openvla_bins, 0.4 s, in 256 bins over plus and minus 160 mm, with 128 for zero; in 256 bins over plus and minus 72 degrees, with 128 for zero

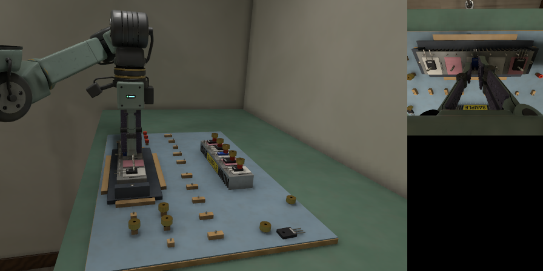R -159 26 633, -5 96 29, -25 -29 92, 13. Base. Camera 292, 5 -95 -29

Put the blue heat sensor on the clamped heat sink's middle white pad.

128 128 128 128 128 128 48 128 128 128
